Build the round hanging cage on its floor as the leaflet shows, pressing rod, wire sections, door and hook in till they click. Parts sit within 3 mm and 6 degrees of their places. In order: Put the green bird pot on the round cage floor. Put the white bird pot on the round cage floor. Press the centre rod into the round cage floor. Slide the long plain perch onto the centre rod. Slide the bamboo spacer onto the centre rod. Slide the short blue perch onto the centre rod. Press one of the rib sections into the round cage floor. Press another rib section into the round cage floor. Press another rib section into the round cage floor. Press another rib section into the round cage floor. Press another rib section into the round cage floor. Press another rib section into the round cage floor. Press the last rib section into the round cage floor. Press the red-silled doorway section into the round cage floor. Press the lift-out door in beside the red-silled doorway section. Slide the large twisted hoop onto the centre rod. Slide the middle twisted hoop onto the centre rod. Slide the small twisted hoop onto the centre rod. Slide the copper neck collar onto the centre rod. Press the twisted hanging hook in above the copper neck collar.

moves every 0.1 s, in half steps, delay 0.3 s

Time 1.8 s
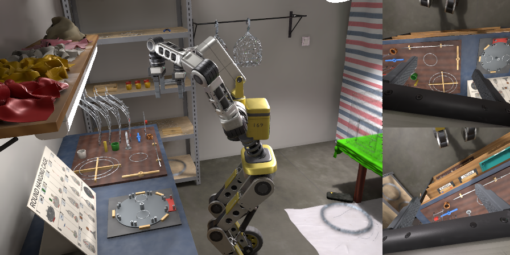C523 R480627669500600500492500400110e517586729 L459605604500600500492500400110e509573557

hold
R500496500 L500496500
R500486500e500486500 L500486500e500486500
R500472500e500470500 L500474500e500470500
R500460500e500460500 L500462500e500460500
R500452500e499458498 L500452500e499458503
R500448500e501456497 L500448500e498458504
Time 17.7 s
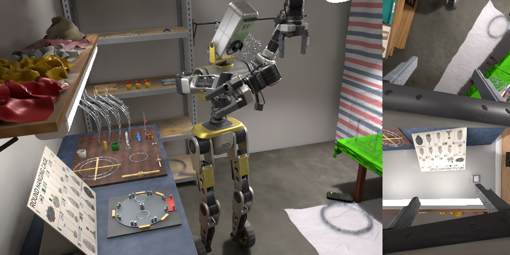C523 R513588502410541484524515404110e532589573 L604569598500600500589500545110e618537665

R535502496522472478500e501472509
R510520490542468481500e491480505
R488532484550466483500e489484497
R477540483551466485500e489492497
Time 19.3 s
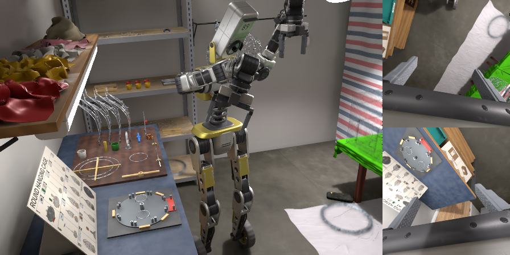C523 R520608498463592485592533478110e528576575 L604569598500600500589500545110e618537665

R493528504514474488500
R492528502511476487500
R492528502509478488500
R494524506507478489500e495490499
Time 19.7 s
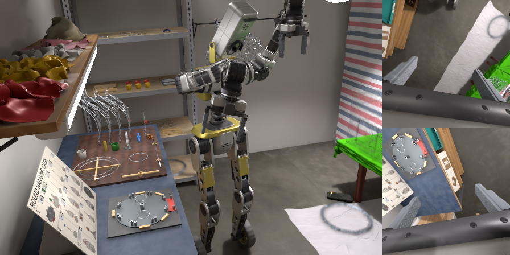C523 R517615498475597491597525503110e527576574 L604569598500600500589500545110e618537665

R496522505507480489500
R496520505506482490500
R498520504505484493500
R498516504505484493500
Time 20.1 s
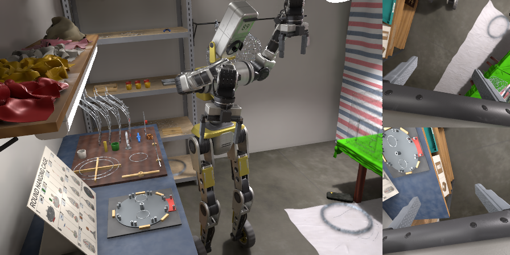C523 R516621499486599495597515521110e526575573 L604569598500600500589500545110e618537665

R498516504505486493500
R498514504503488494500
R499512503501490495500
R499510503501492495500
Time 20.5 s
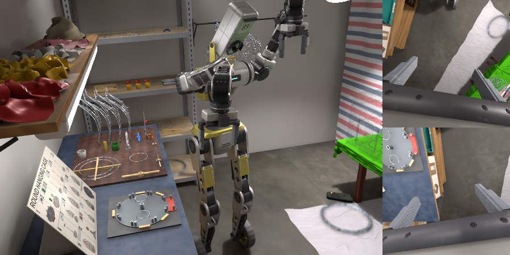C523 R515625500493600498594507535110e525574573 L604569598500600500589500545110e618537665

R499508503501492495500
R498506501501494497500
R498504501501496497500
R501504502
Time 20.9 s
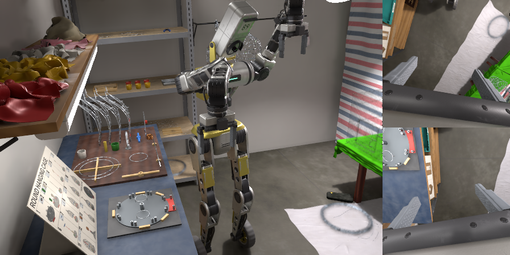C523 R515628501498600499591502542110e524574573 L604569598500600500589500545110e618537665

hold
hold
hold
R485504511500500500460
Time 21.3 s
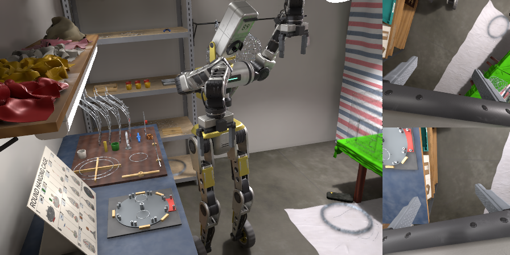C523 R514629501500600500589500545110e524574573 L604569598500600500589500545110e618537665

R467510523500502500460
R443518542500504500460
R420524557500506500486e515474526
R407528567500508500500e508472523
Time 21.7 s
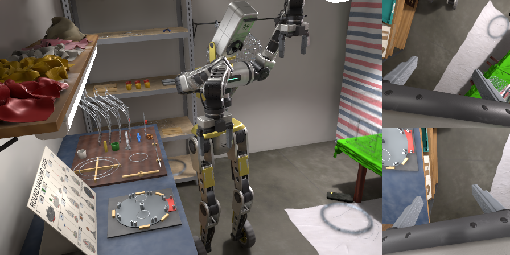C523 R512630503500600500589500545083e525574573 L604569598500600500589500545110e618537665

R403530572501510502500e500476516
R402532575501510502500e493480508
R402532575500510500500e484482500
R399530574500510500500e475484493
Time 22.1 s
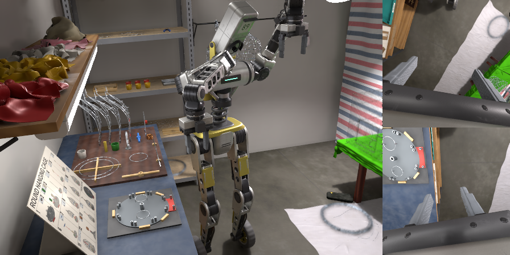C523 R495635515501600500592500540056e528569578 L604569598500600500589500545110e618537665

R401530573501510502500e467486487
R401532573501510502500e457486481
R401532573501508502500e448488477
R401530573501508502500e437490474
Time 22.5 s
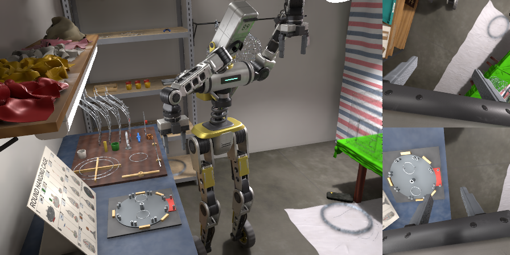C523 R473642531501600499594500533056e524564579 L604569598500600500589500545110e618537665

R403530572500510500500e430492474
R407532574500512500500e422494476
R409532578501514502500e417496481
R415530585501518502500
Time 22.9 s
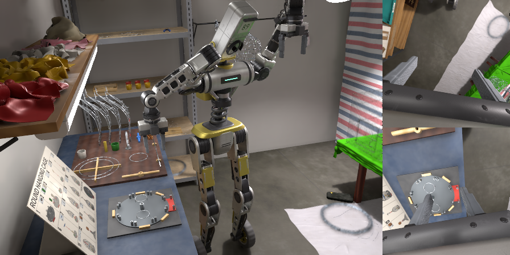C523 R452649547500600500596500527056e513561574 L604569598500600500589500545110e618537665

R425530594500524500500
R434530598500530500500
R439530602501534502500
R441530606501534502500
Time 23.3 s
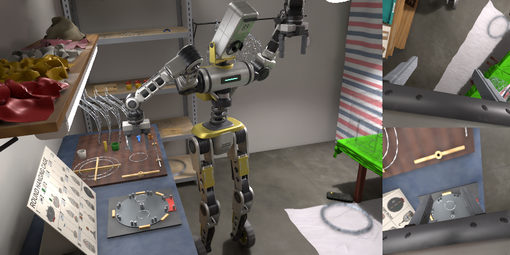C523 R433656565500600500599500515056e495560570 L604569598500600500589500545110e618537665

R442532607500534500500e395512514
R439532607500534500500e392518521
R439532607500536500500e396530523
R438530605501536502500e400540527
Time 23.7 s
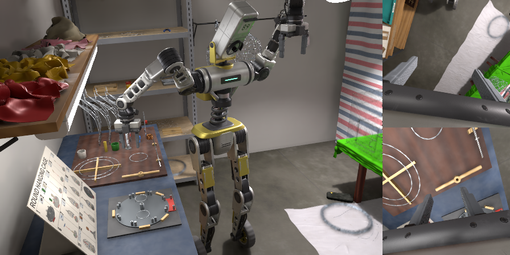C523 R419662588500600499599500490056e475562569 L604569598500600500589500545110e618537665

R441530606503534501500e403546532
R441530606500534500500
R439532607500534500500
R439532607500534500500
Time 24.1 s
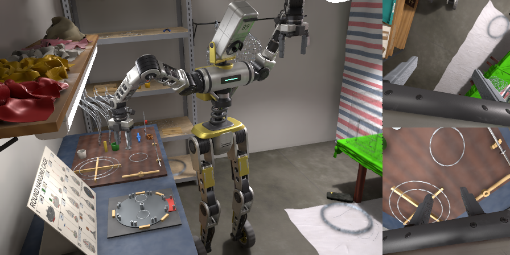C523 R406669611500600499593500464056e452568574 L604569598500600500589500545110e618537665

R441530606501534502500
R446528598501532502500
R450526586501528502500
R464518562501522502500
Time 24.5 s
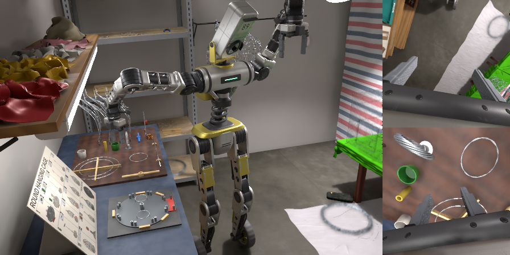C523 R393676635501600499581499441056e432582584 L604569598500600500589500545110e618537665

R479512540500514500500
R489504518
hold
R500500500501500502500
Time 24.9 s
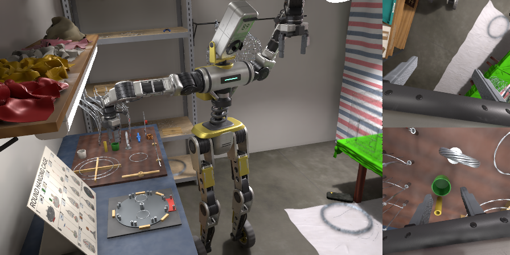C523 R384681651500600500568500427056e421597595 L604569598500600500589500545110e618537665

hold
hold
R504516502
R506532503
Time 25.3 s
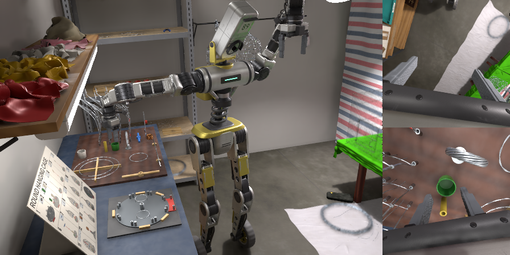C523 R383681653500600500567500426056e420600597 L604569598500600500589500545110e618537665

R505542501
R503540501
R500526500
R500510500
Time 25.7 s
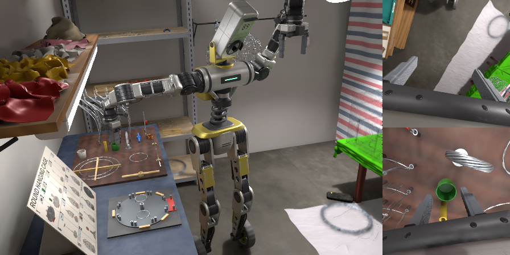C523 R384686653500600500567500426056e420601598 L604569598500600500589500545110e618537665

R500502500
hold
R500500500500500500484
hold
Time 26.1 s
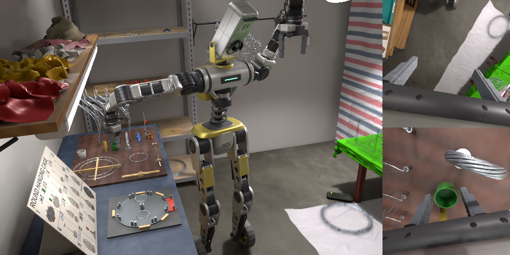C523 R384691653500600500567500426056e419603599 L604569598500600500589500545110e618537665

hold
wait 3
R501482495
R506466483
R518464451500502500500
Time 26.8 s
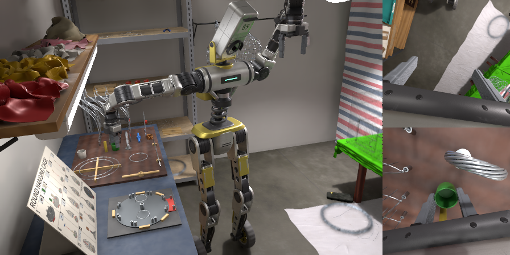C523 R384691653500600500567500426041e419603599 L604569598500600500589500545110e618537665

R530470416
R538476393500504500500
R541478387500506500500
R543484386499510498500
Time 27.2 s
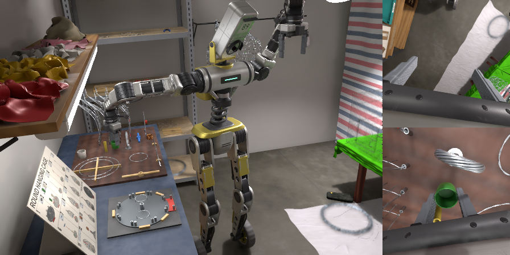C523 R386685648500600500567500426041e421597595 L604569598500600500589500545110e618537665

R544488387499516498500
R544492387500520500500
R544496385500524500500
R546498384499524498500
